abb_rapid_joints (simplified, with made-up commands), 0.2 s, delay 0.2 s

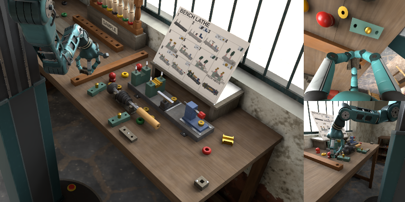R joints -123 22 72 -32 -69 -125, -132 424 77, 0 0 -100, -29 -96 0, 28, tips 0 -6 149, 6 3 150, -46 27 152. Torso joints 813. Base. Camera 920 -580 1093, -43 64 -64, 79 60 7
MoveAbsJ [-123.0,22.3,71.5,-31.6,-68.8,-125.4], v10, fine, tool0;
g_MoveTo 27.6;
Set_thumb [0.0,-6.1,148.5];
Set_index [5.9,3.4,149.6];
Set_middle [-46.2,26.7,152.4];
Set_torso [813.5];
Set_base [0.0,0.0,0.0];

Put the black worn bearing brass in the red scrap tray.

MoveAbsJ [-123.4,22.7,71.0,-31.9,-68.9,-124.9], v100, fine, tool0;
g_MoveTo 12.7;
Set_thumb [0.0,11.1,136.9];
Set_index [-19.9,-11.5,127.7];
Set_middle [-9.3,4.7,140.5];
Set_base [-33.7,0.5,-1.4];
